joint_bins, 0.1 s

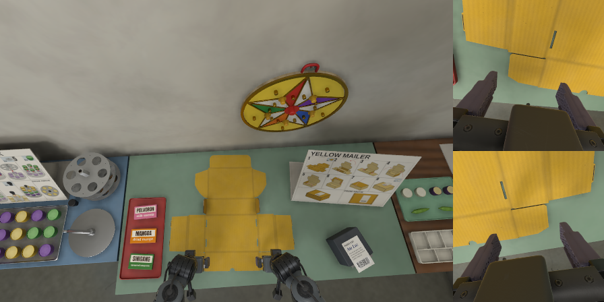R joints -37 18 -25 102 0 -60 30, 126 -174 80, 0 3 -100, 2 -100 -3, 94. L joints -36 11 -30 100 16 -61 17, 122 125 80, 0 -3 -100, 1 -100 3, 94. Torso joints 705. Base. Head 0 69. Camera 216 0 1032, 36 0 -93, 0 -100 0

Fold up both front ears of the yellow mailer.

128 128 128 128 128 128 128 254 128 128 128 128 128 128 128 255 128 128 128 128 128 128
